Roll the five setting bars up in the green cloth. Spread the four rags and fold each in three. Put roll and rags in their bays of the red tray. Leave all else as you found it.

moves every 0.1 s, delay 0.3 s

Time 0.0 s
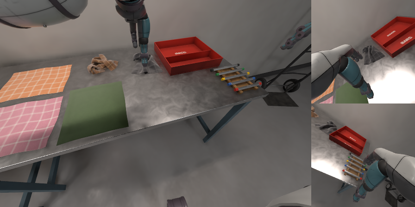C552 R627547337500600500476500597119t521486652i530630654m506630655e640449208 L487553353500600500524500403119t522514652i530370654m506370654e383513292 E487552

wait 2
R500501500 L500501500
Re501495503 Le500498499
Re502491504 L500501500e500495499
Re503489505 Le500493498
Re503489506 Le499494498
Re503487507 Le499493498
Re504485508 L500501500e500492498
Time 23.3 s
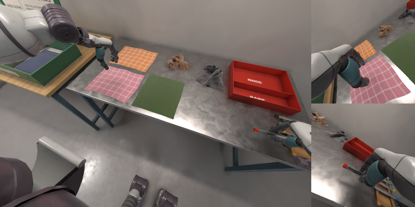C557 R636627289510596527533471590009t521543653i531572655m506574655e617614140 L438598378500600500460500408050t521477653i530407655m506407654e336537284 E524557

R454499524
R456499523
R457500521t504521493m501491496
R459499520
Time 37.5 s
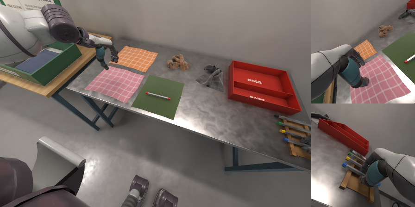C557 R683640279510596528534471589013t522541653i530574655m505575654e630591133 L438599378500600500460500408050t521477653i530407655m506407654e336537284 E524557

Rt502524492i499484494m501493497
hold
Rt502520493i499484494
Rm500493497
hold
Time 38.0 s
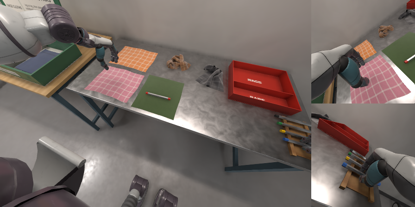C557 R683640279510596528534470589009t522544652i530573655m506574654e630591133 L438599378500600500460500408050t521477653i530407655m506407654e336537284 E524557

hold
R499496500
R499491500
R499485500
R498483499
R497484499
R497486500
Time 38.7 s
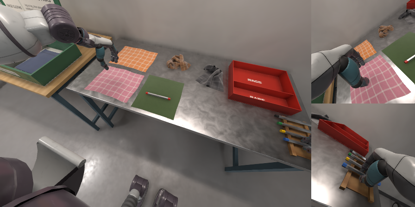C557 R682638279510596528534470589009t521544652i529573655m506574654e630591133 L438599378500600500460500408050t521477653i530407655m506407654e336537284 E524557

R494489502
R491492503
R486494504
R481494506
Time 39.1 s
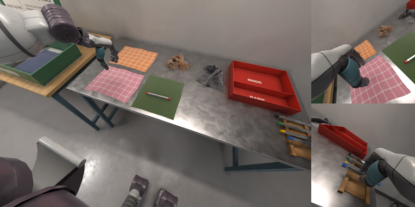C557 R681632279510596528534470589009t521544652i529573655m506574654e630589132 L438599378500600500460500408050t521477653i530407655m506407654e336537284 E524557

R475495508
R470494511
R466495512
R463495514
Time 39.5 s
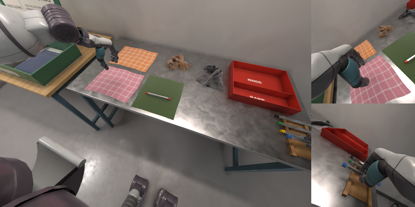C557 R676629280510596528534471589009t521544652i529573655m506574654e630590132 L438599378500600500460500408050t521477653i530407655m506407654e336537284 E524557

R460496515
R457496516
R454496517
R453496518
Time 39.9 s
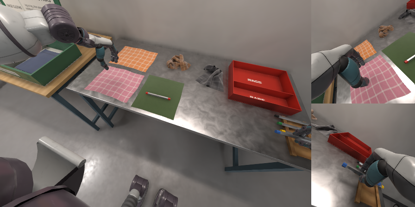C557 R662627285510596527534471589009t521544652i529573655m506574654e628595135 L438599378500600500460500408050t521477653i530407655m506407654e336537284 E524557

R452496519
R451497519
R450497519
R450497520
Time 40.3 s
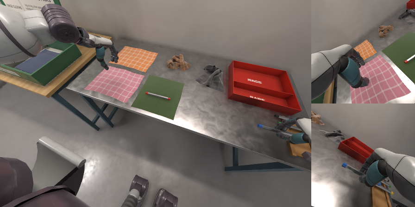C557 R643626292510596527534471589009t521544652i529573655m506574654e626603141 L438599378500600500460500408050t521477653i530407655m506407654e336537284 E524557

R450498520
R452499519
R453499518
R455498518
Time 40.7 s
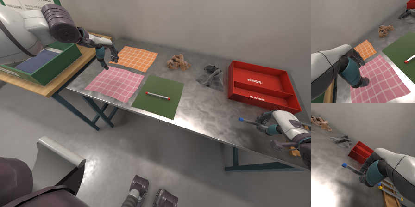C557 R622624300510596527534471590009t521544652i529573655m506574654e624614152 L438599378500600500460500408050t521477653i530407655m506407654e336537284 E524557

R458499517500500501500
R460499517
R461500516
R462500516501500500500
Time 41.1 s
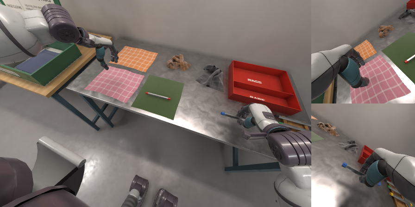C557 R602624308510596527533471590009t521544652i529573655m506574654e618626168 L438599378500600500460500408050t521477653i530407655m506407654e336537284 E524557

R461500516
R460500516501500500500
R460501517501500499500e475517531
R459502517502500499500e474515529
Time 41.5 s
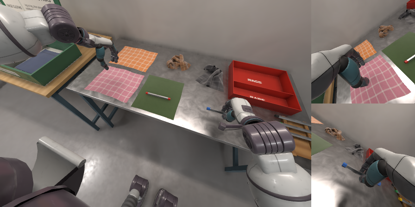C557 R586624315510596528534471590009t521544652i529573655m506574654e609636182 L438599378500600500460500408050t521477653i530407655m506407654e336537284 E524557

R458502517502499500500
R457502517503499500500
R458502518
R458503518503500499500e469511524
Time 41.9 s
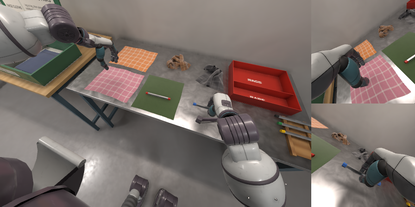C557 R569624322511595529533469589009t521544652i529573655m506574654e598643195 L438599378500600500460500408050t521477653i530407655m506407654e336537284 E524557

R459502518503500499500e472508522
R459504516503499499500e471507519
R460503516503499499500e471506518
R461504516503500499500e475504518
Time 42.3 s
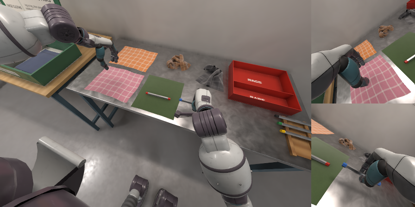C557 R551625330512594533532465588009t521544652i529573655m506574654e584648206 L438598378500600500460500408050t521477653i530407655m506407654e336537284 E524557

R462502516503500500500e491498524
R464504515503499500500e497496524
R468505514503499499500e490499519
R469505513e481501514
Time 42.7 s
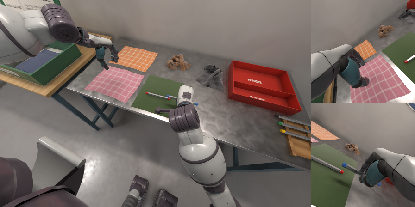C557 R534626337514592537532461587009t521544652i529573655m506574654e572651214 L438598378500600500460500408050t521477653i530407655m506407654e336537284 E524557

R470503512502499500500e480501512
R473504511502500500500e482501510
R477505509502500500500
R480504508502499500500
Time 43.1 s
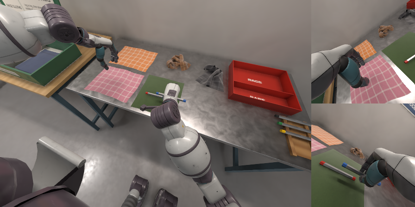C557 R520628343514591540531458585009t521544652i529573655m506574654e568650222 L438598378500600500460500408050t521477653i530407655m506407654e335537284 E524557

R484505507
R487505506501500500500
R490506504
R491508504
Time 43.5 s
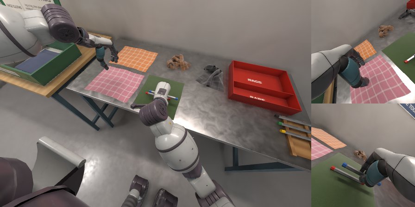C557 R510630347515589542530455584009t521544652i529573655m506574654e561651226 L438599378500600500460500408050t521477653i530407655m506407654e336537284 E524557

R492510504e498500502
R494510504
R495511504
R496511503
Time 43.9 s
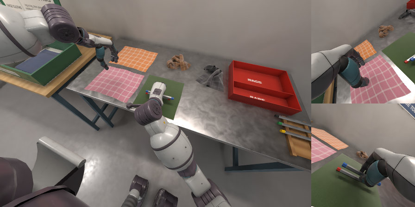C557 R505632349515589543530455584009t521544652i529573655m506574654e557651226 L438599378500600500460500408050t521477653i530407655m506407654e336537284 E524557

R496509502t503519494i500483494m500492497
R497507502
hold
hold
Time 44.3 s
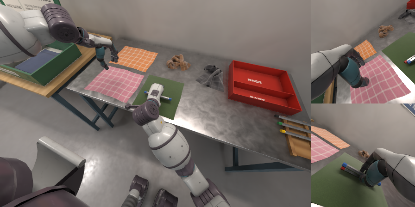C557 R502637351515589543530455584009t521544652i529573655m506574654e556651226 L438598378500600500460500408050t521477653i530407655m506407654e336537284 E524557

hold
Rt502510497i499492497m500497498
Rt500501500i499500500m500500501
Rt500499500i500501500m500501500
Rm500501500
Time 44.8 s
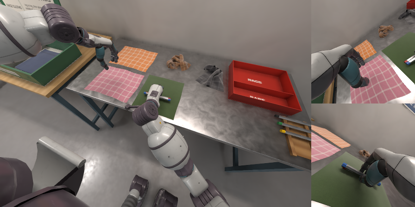C557 R502639351515589543530455584009t522543653i530572655m506573654e556651226 L438598378500600500460500408050t521477653i530407655m506407654e336537284 E524557

Rt500499499i501501499m500501499
Ri500501500m500502500
Rt500495500i500507500m500505500
Rt500496501
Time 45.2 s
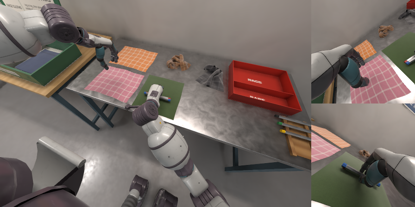C557 R502639351515589543530455584013t522541653i530573655m506574654e556651226 L438598378500600500460500408050t521477653i530407655m506407654e336537284 E524557

hold
Rt500498501
hold
hold
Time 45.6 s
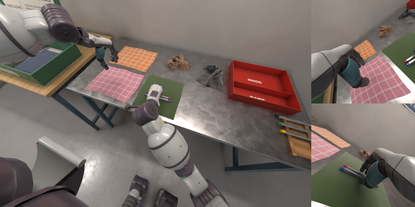C557 R502639351515589543530455584020t522538653i530578655m506578654e556651226 L438598378500600500460500408050t521477653i530407655m506407654e336537284 E524557

R500495499
R500489497
R500484496e499498506
R499482496e499498508
R500483497
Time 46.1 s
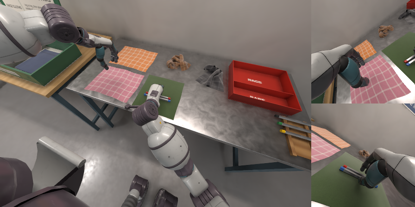C557 R502638351515589543530455584023t521536654i530580655m506579654e556651226 L438598378500600500460500408050t521477653i530407655m506407654e336537284 E524557

R501485497
R504489497
R507492496
R513494495
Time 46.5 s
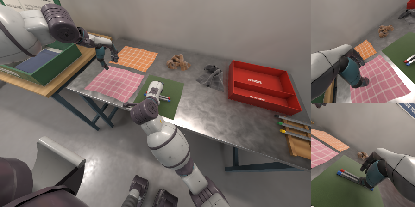C557 R502630349515589543530454584023t521536654i530580655m506579654e555651229 L438598378500600500460500408050t521477653i530407655m506407654e336537284 E524557

R519495494
R525495491e520499492
R529495489e524498490
R534494488e527498487
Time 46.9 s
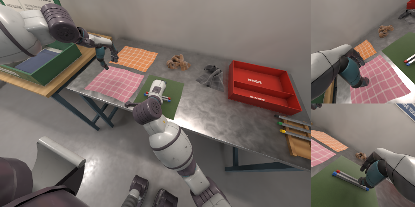C557 R505627348515589543530454584023t521536654i530580655m506579654e556651228 L438598378500600500460500408050t521477653i530407655m506407654e336537284 E524557

R537495487e529498483
R541496486e532497480
R544496485e535495478
R547496484500500499500e537493475
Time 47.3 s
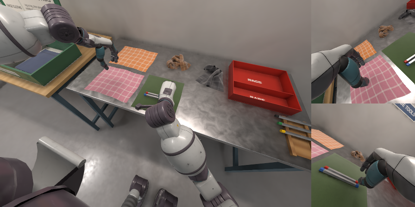C557 R518625343515589543530455584023t521536654i530580655m506579654e566650224 L438599378500600500460500408050t521477653i530407655m506407654e336537284 E524557

R549496483e539491473
R551497482e541489470
R551497482e542486468
R552497482e542482466
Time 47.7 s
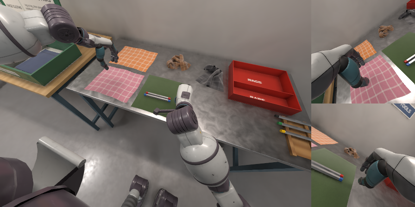C557 R537623337515589543530454584023t521536654i530580655m506579654e580649215 L438599378500600500460500408050t521477653i530407655m506407654e336537284 E524557

R552497482e542479464
R552498482e541476462
R551498483e539473461
R549498483e537470461
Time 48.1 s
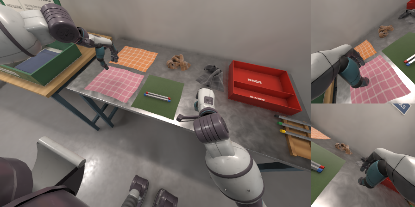C557 R556622330515589543530454584023t521536654i530580655m506579654e598643201 L438598378500600500460500408050t521477653i530407655m506407654e336537284 E524557

R547499484e535469462
R545500484
R544500485
R542499486
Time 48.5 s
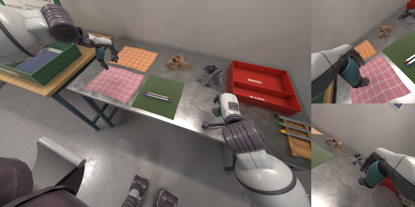C557 R578621323515589543530455584023t521536654i530580655m506579654e615632185 L438598378500600500460500408050t521477653i530407655m506407654e336537284 E524557

R542500487499500500500
R543501486e525459469
R545501486498500500500
R546501485
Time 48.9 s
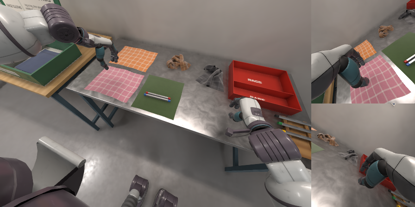C557 R598621316515589543530455584023t521536654i530580655m506579654e627618170 L438598378500600500460500408050t521477653i530407655m506407654e336537284 E524557

R547502485498500500500
R548503485498500501500
R548502485497501501500e518449478
R548502485497501501500
